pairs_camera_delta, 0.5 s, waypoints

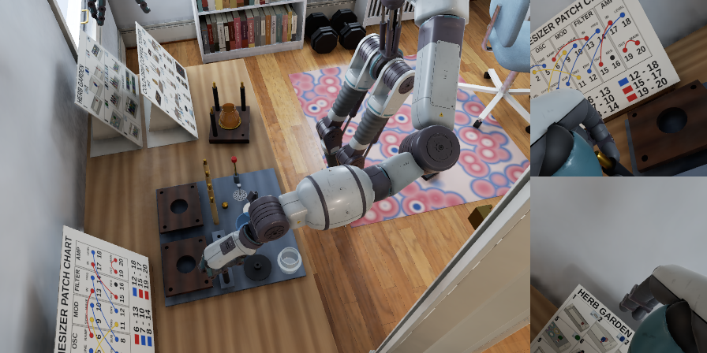R -437 -501 1251, 0 60 80, -91 33 -24, 119, tips 21 -14 152, 30 130 154, 6 130 155. L -113 253 1116, -3 61 79, 92 -30 26, 6, tips 24 -39 133, 27 -76 135, 9 -54 93. Base. Camera 1162, -1 -60 -80

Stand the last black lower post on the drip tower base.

R: position x=+0 y=+0 z=+0 rotation rx=-0.2 ry=+0.1 rz=+0.0 thumb thumb_x=+0 thumb_y=+0 thumb_z=+0 index index_x=+0 index_y=+0 index_z=+0 middle middle_x=+0 middle_y=+0 middle_z=+0 | L: position x=+1 y=-12 z=-16 grip=-6 thumb thumb_x=+2 thumb_y=-16 thumb_z=-7 index index_x=+3 index_y=+16 index_z=-8 middle middle_x=+0 middle_y=+1 middle_z=-4 | base forward=+0 left=+0 turn_left=+0.0
